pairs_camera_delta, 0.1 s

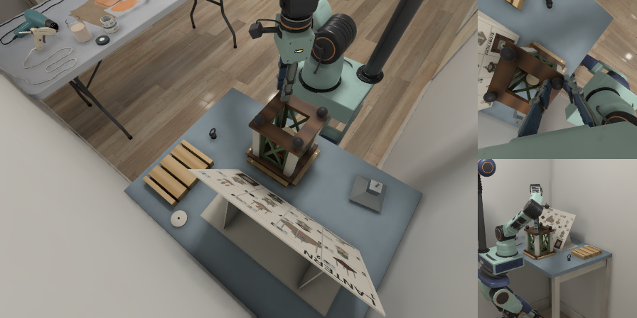R 125 -196 637, 5 47 88, -16 -87 47, 33. Base. Camera 698, -6 -46 -88

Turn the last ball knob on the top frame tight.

rotation rx=-0.9 ry=-11.7 rz=-22.1 grip=-33 | base forward=+0 left=+0 turn_left=+0.0
